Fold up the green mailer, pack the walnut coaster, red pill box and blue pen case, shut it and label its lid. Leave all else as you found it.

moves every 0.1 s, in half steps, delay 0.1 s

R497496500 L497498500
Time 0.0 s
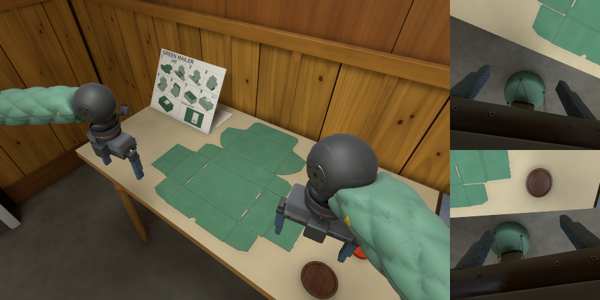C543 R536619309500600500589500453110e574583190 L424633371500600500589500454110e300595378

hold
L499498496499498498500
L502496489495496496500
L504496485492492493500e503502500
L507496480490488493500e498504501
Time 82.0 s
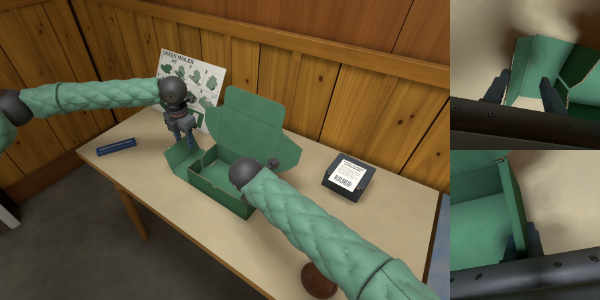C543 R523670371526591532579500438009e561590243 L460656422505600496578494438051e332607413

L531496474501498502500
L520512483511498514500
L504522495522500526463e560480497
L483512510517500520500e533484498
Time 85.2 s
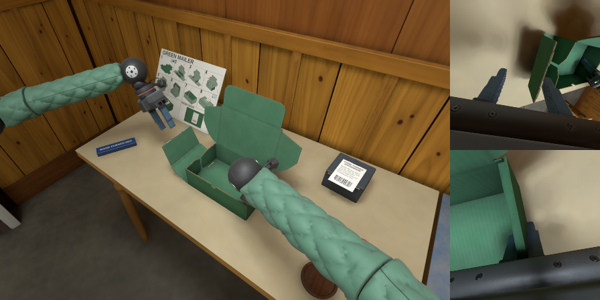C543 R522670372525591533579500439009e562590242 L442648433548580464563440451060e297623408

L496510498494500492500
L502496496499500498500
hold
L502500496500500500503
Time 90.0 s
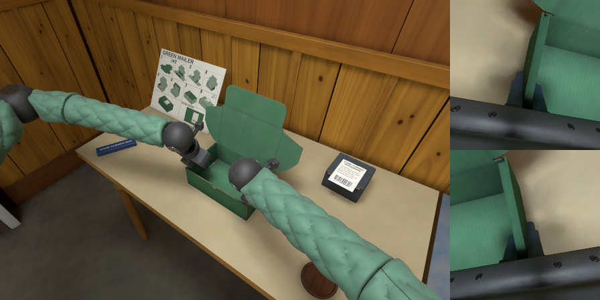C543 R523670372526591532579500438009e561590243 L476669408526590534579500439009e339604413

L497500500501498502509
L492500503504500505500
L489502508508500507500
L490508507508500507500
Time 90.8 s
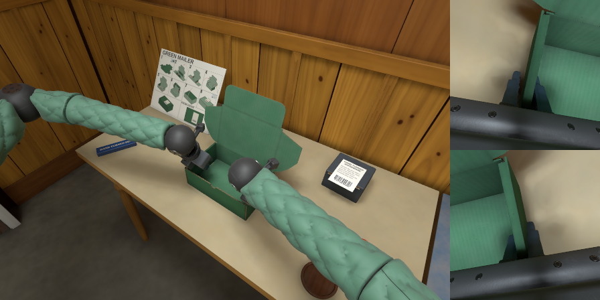C543 R522670372525591533579500439009e561590243 L475670409521590539579508439018e341603413

L499544506
L500544507509500498500
L500544507
hold
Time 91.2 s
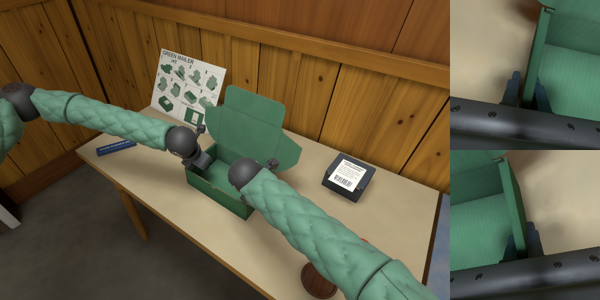C543 R522670372525591533579500438009e561591243 L475671409520590539579509439018e342602413

hold
R498500501502500499517 L506514501500500490500
R497494500500500500519 L508486491489500486510
R490460487495500504500 L498448484488500491500
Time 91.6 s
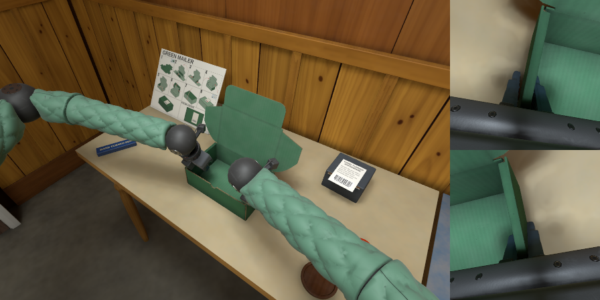C543 R522670372525591532579500438023e561591243 L476670408523592533579502438018e341604413

R484418475489500508500 L482414473490500503500e492466496
R480392467486500511500 L474394469487500510500e495448494
R485396464485500514540 L469400476486500511528
R508426454490504510540 L453428500490500507500
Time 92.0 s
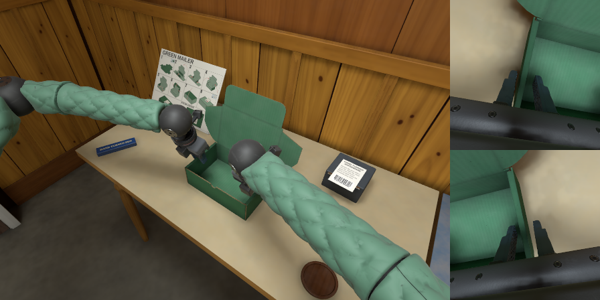C543 R519651366518595524579500438049e561582238 L472651403518595524579500438049e337594412

R532456439495510504540e509492448 L431464524
R554472415498520501540e514498422 L407476539
R565472396498528501540e517506400 L390476543500502500500
R568480387498530504539e515516396 L382476543500504503500
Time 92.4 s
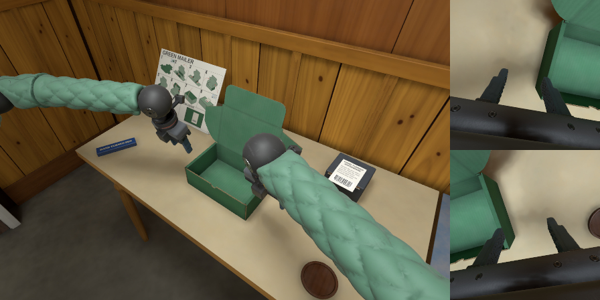C543 R530644349519596519570501428093e563581220 L453644410518596522578500438056e318594410

R569490386498532504500e512524396 L379482548496506505500
R570508393497530502500e509530406 L383484550491516512500
R571528397495530504500e506536411 L380490553488526517500
R562552406495528504500e504542422 L383498550484530522500
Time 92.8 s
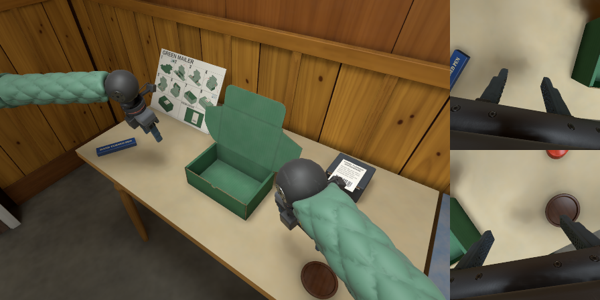C543 R543644328520597514554501416110e565584201 L431641419514598517572501431056e300596407

R550568417497524502500e502544436 L386506548482532523500
R537574440497518502500 L389520548482532523500
R523570460497514502500 L388538547484532522500
R510542480 L395560543484528519500e463528488
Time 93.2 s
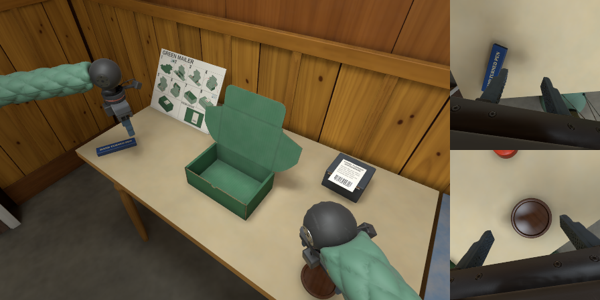C543 R553659313519598509540501408110e566593185 L406644430500600502554502416056e284600402

L408572537489522516500e469524488
L431572524494512509500e476524491
L455564514
L479538506
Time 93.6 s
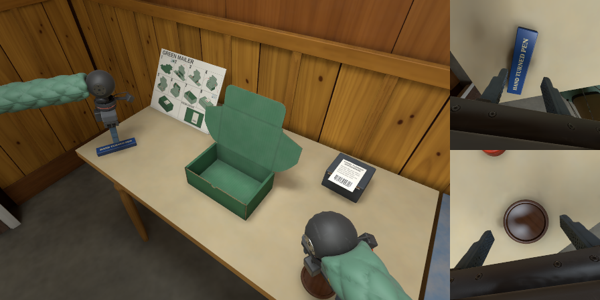C543 R553662311519598508538500408110e566596183 L388661437491600495542499409056e273607398

hold
hold
hold
R500518497
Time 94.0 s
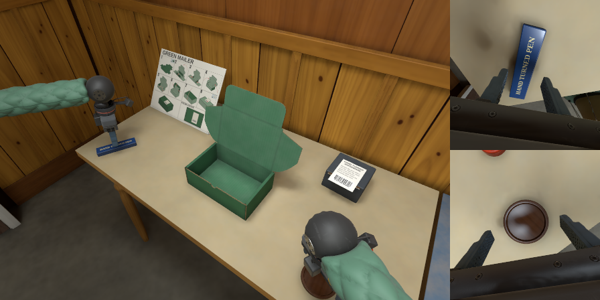C543 R554663311519598508538500408110e566596183 L387663437491600496542500409056e273608397

R503536498500502500500
R503544498
R500540497
R499526498
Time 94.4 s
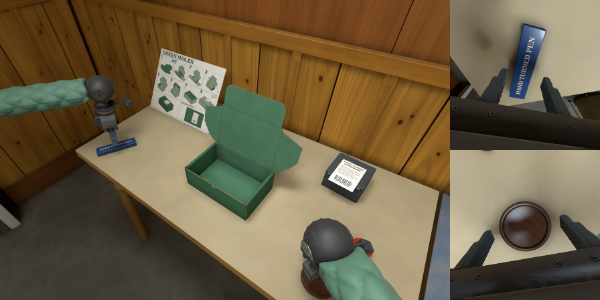C543 R554670311519598507537500407110e566598184 L387663437491600496542500409056e273608397

hold
hold
R499496498502500499474
hold
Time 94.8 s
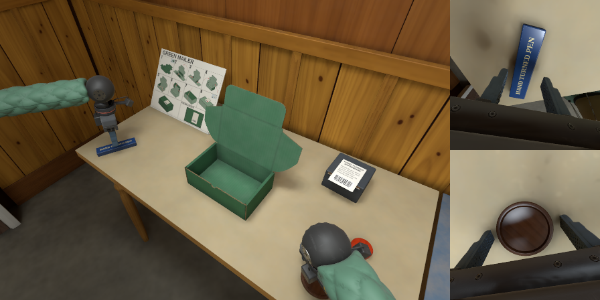C543 R554673311519598508537500407110e566600184 L387663437491600496542500409056e273608397

hold
hold
R500494497
R500474497
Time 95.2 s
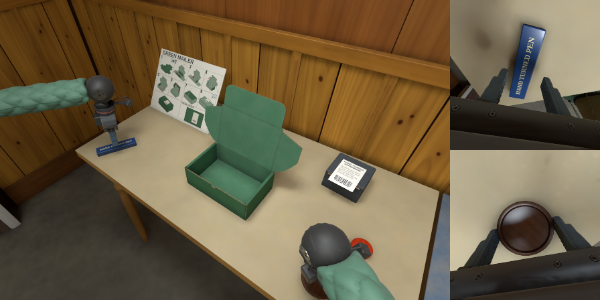C543 R554673311520598508537500407089e566600184 L387663437491600496542500409056e273608397

R499450498500500500495e498478507
R499440498
R499442498
R499462498
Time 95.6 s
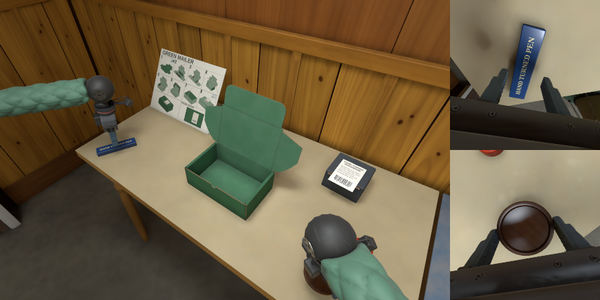C543 R554661311519598508537500407089e566596182 L387663437491600496542500409056e273608397

hold
hold
hold
R480480527
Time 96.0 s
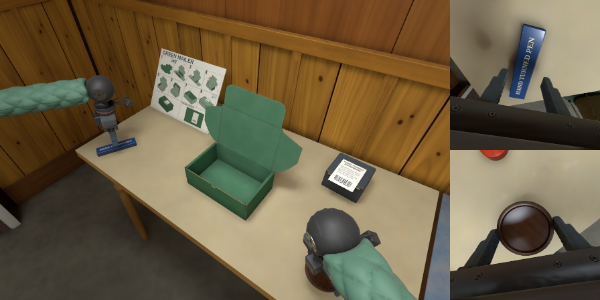C543 R554660311519598508537500407089e565595182 L387663437491600496542500409056e273608397

R460462560
R443452588e504456609
R436452598502500499500e498452621
R431448601e492454626
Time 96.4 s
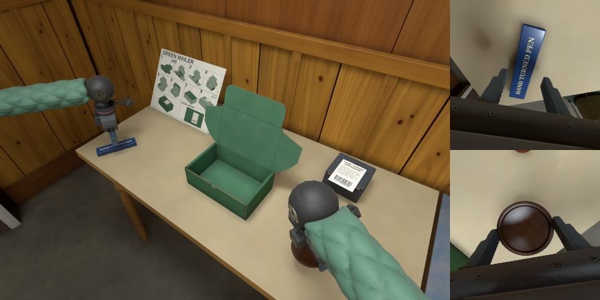C543 R545653325519598508537500407089e566590196 L387663438491600496542500409056e273608397

R430450600503498500500e487460622
R430454597503492500500e481466619
R434462595503484500500e478472614
R435474604502474499500e474482619
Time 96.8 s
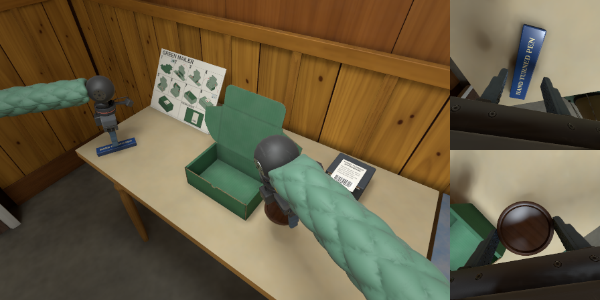C543 R529642350519598510543501410089e562578226 L387663438491600496542500409056e273608397

R434488612500464500500e472496626
R438502611500460500500e469506623
R441512609500460500500e467512617
R453528590500466500500e471524599
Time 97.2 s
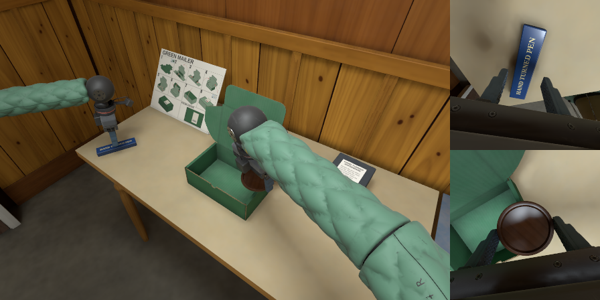C543 R515643374516598514566500425089e555577250 L387663438491600496542500409056e273608397

R463540570500472500500e477532582
R478554544501478502500e488540557
R488566524503484500500
R498584511
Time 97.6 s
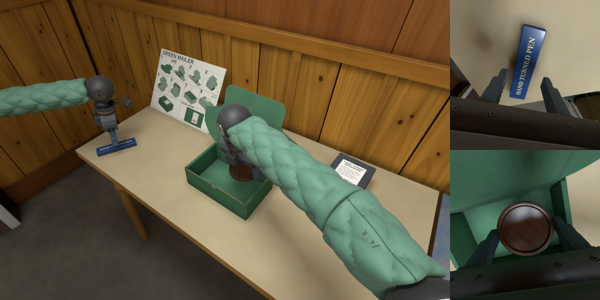C543 R509654386513598516578500437089e553583262 L387663438491600496542500409056e273608397

R503590508500498500500
R505568504
R503536500
R502518499
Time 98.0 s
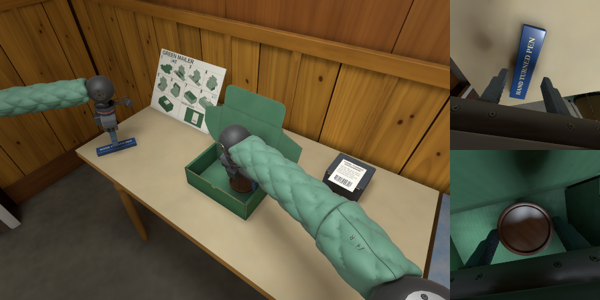C543 R509669388513598516579500438089e553591265 L387663438491600496542500409056e272608397

R502514499500500500513
R503508500e495508514
hold
hold
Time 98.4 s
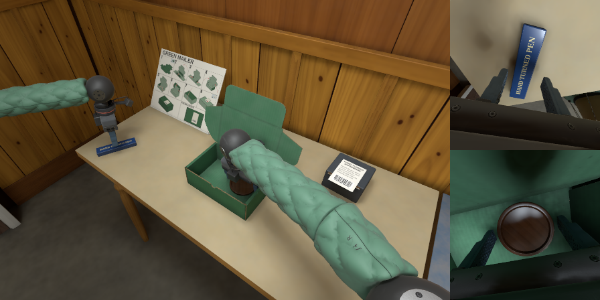C543 R510672388513598516579500438102e553592266 L387663438491600496542500409056e272608397

R499490496
R498454494
R496414491
R491396484
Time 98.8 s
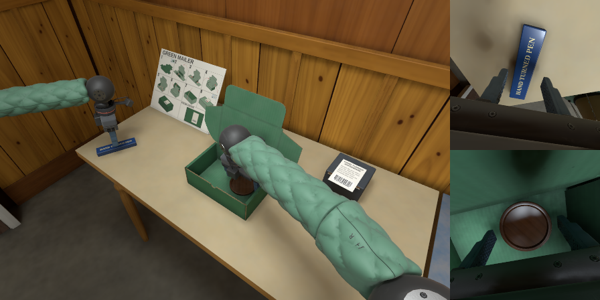C543 R509663388513598516579500438102e553588264 L387663438491600496542500409056e272608397

R493400478500500500474e495460486
R522428466e506474471
R560456453e520494450
R592472439e530506427
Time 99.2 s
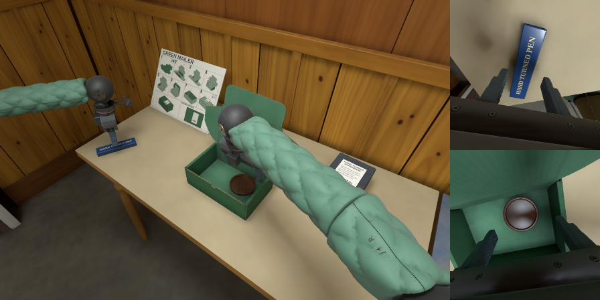C543 R512648382513598516579500438086e553581259 L387663438491600496542500409056e273608397

R606474428501504502500e532510416
R610476423500518500500e528508417
R614476422502532499500e523506420
R609480426502540499500e518510431
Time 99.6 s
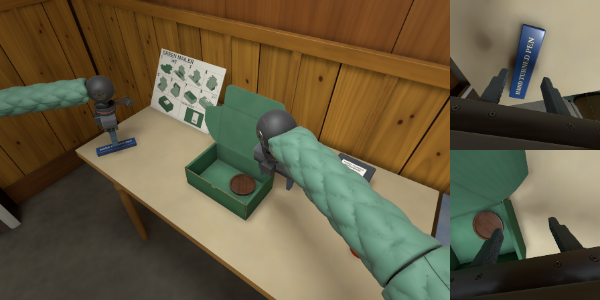C543 R534643367514598516573501432076e560582239 L387663437491600496542500409056e272608397

R613486423500546500500e515510434
R607492425498548501500e511510444
R605500424498550501500e509510446
R607516423499548498500
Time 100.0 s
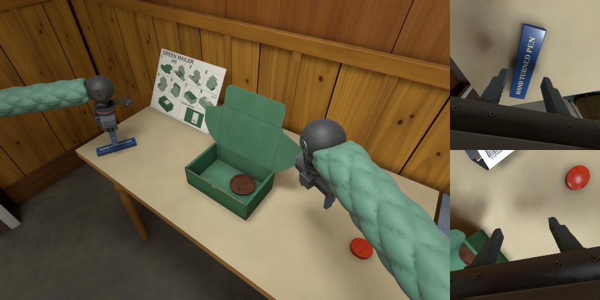C543 R558641352518598510546501411076e564583222 L387663438491600496542500409056e272608397

R604534425499544498500
R593556430499536498500
R585574437500530500500e510540470
R564578452500516500500e507534480
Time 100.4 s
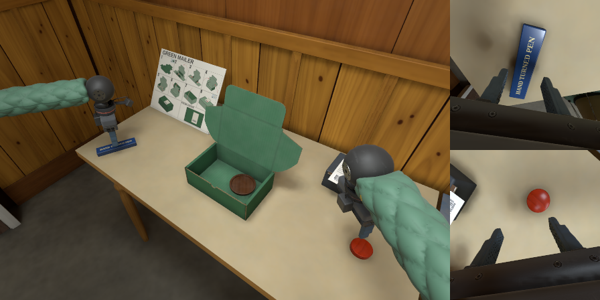C543 R582653335520598503514500401076e567590206 L387663437491600496542500409056e272608397

R542566469
R516538485
hold
R499496498
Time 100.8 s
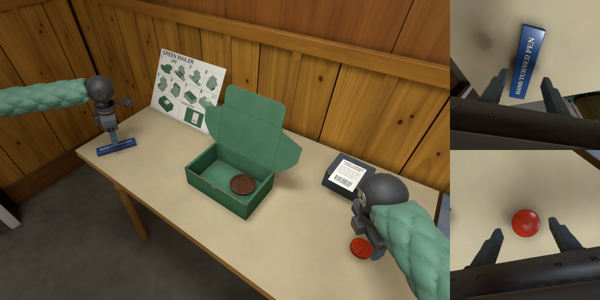C543 R587663331520598503512500401076e567594203 L387663437491600496542500409056e272608397

R499496498
hold
hold
L499498498
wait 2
L499496498
